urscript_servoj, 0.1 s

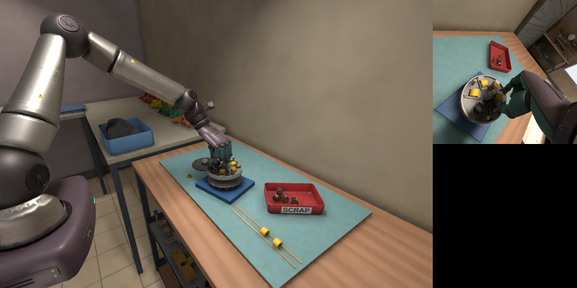R joints -64 48 -47 94 -6 45 89, 544 163 135, 0 0 -100, 56 -83 0, 12, tips 15 28 124, 15 66 126, 6 43 73, -10 41 66, -22 39 59. Torso joints 645. Base. Camera 273 -457 502, 35 84 -41, 92 -40 -3
servoj([-1.1091, 0.8294, -0.8143, 1.6446, -0.1094, 0.7855, 1.5572])
rq_move(224)
set_thumb([0.015, 0.028, 0.124])
set_index([0.015, 0.066, 0.126])
set_middle([0.006, 0.043, 0.073])
set_ring([-0.010, 0.041, 0.066])
set_little([-0.022, 0.039, 0.059])
set_torso([0.645])
set_base([0.000, 0.000, 0.0000])

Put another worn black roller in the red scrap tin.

servoj([-1.1082, 0.8828, -0.8314, 1.5481, -0.0454, 0.9656, 1.6822])
set_index([0.015, 0.065, 0.126])
set_middle([0.006, 0.043, 0.074])
set_little([-0.021, 0.039, 0.059])
set_base([0.000, 0.000, 0.0001])
